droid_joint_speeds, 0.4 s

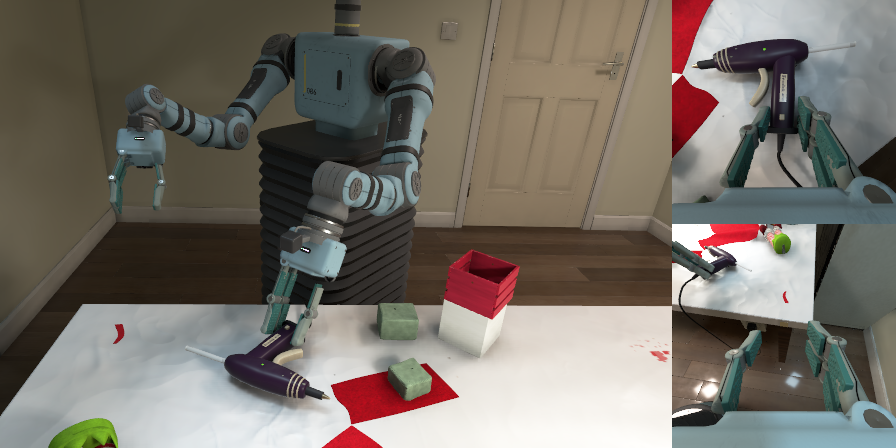R joints 49 -12 71 26 -82 138, 607 8 141, 49 61 -63, 80 -60 4, 58. L joints 41 23 71 -161 82 2, 582 386 40, 51 7 -85, 17 -99 2, 35. Torso joints 235. Camera 987 814 485, -69 -59 -42, -66 75 5

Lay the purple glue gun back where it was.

[0.00, 0.00, -0.01, 0.00, 0.00, 0.00, 0.52, 0.00, -0.02, -0.06, -0.02, -0.05, 0.01, 0.60, 0.000]
